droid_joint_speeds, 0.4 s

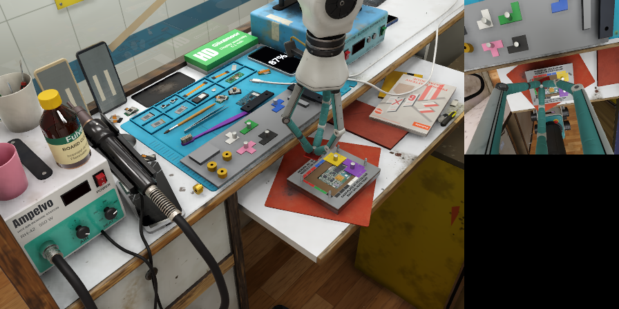R joints 142 29 -108 95 -68 83 13, 609 -27 797, 3 2 -100, -65 -76 -3, 4, tips 0 -9 199, 7 4 199, -7 4 199. Torso joints 77. Base. Camera 235 498 1339, 57 -49 -65, -70 -71 -8

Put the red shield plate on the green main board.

[-0.06, -0.04, -0.05, 0.03, -0.03, -0.07, 0.35, 1.00, 0.000, 0.000, 0.000, 0.000, 0.000, 0.000, 0.000, 0.000, 0.000, 0.000, 0.000, 0.000, 0.000]
